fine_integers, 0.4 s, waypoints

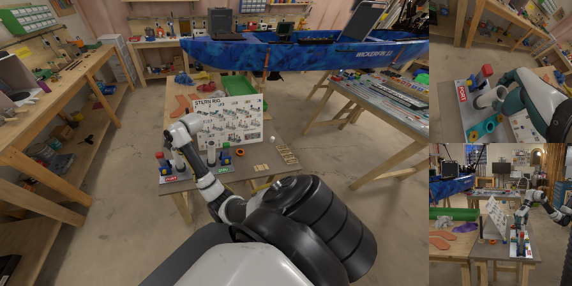R 501 -206 1028, 1 3 -100, 97 25 1, 32, tips 15 22 124, 24 69 126, 6 69 125, -10 43 56, -22 42 51. Base. Head -41 47. Camera 52 -56 1546, 51 -45 -73, -66 -75 0
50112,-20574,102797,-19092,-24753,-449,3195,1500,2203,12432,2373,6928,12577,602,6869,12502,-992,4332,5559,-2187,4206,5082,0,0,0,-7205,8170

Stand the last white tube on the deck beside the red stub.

50105,-20561,102753,-19094,-24759,-293,4806,1469,1189,12450,2390,8114,12597,598,7947,12526,-992,4232,5759,-2150,4205,5082,-24,-29,-1,-7175,8176
